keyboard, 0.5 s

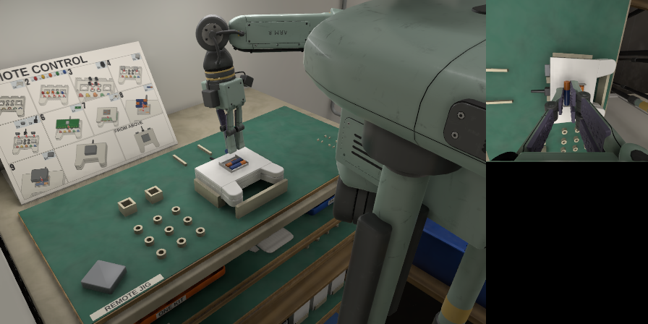R -31 441 784, 14 98 -13, 68 -19 -71, 10. Base. Camera 551, -1 53 85, 100 1 0

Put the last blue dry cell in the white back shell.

> a6 f7 s12 e2 x2
